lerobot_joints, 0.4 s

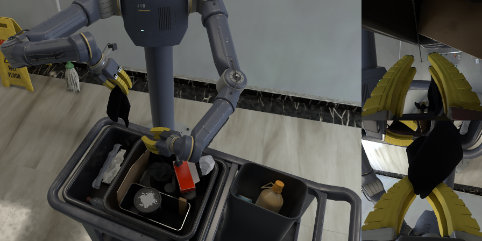R joints 91 41 -68 108 -103 106 -116, 525 -112 1205, -7 44 -89, -46 -81 -36, 8. L joints 73 12 -75 51 -88 116 -131, 614 -33 1023, -60 -64 -49, 74 -68 -2, 27. Camera 1398 59 2085, -63 3 -78, 4 100 0
{"right_j1.pos": 90.9, "right_j2.pos": 40.5, "right_j3.pos": -68.5, "right_j4.pos": 107.9, "right_j5.pos": -102.8, "right_j6.pos": 105.9, "right_j7.pos": -115.8, "right_grip.pos": 8, "left_j1.pos": 73.5, "left_j2.pos": 12.1, "left_j3.pos": -74.7, "left_j4.pos": 51.2, "left_j5.pos": -88.0, "left_j6.pos": 116.4, "left_j7.pos": -131.5, "left_grip.pos": 25}

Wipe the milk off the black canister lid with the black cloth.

{"right_j1.pos": 90.9, "right_j2.pos": 40.5, "right_j3.pos": -68.5, "right_j4.pos": 107.9, "right_j5.pos": -103.1, "right_j6.pos": 105.7, "right_j7.pos": -115.9, "right_grip.pos": 4, "left_j1.pos": 73.7, "left_j2.pos": 12.1, "left_j3.pos": -74.7, "left_j4.pos": 51.0, "left_j5.pos": -88.0, "left_j6.pos": 116.7, "left_j7.pos": -131.6, "left_grip.pos": 29}
